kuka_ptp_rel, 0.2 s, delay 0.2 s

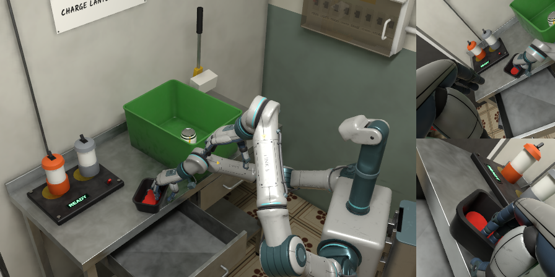R joints 61 14 141 73 7 85 173, 722 -45 938, 15 6 -99, 95 28 16, 29, tips 15 26 122, 21 70 123, 4 69 123, -12 69 119, -28 70 108. L joints 151 39 90 84 -23 -127 84, 417 116 1345, 0 0 -100, -98 21 0, 93, tips 15 10 122, 21 -103 119, 4 -105 123, -13 -106 119, -28 -102 98. Torso joints 748. Camera 72 1112 2205, 30 -74 -60, -93 -37 0

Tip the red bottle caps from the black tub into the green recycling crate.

R: GRIP(17.5)
R: SET_thumb({thumb_x 0.1, thumb_y 2.3, thumb_z 0.0})
R: SET_index({index_x 0.0, index_y -2.0, index_z 0.0})
R: SET_middle({middle_x 0.0, middle_y -2.5, middle_z 0.0})
R: SET_ring({ring_x 0.0, ring_y -2.5, ring_z 0.0})
R: SET_little({little_x 0.0, little_y -1.4, little_z -0.1})
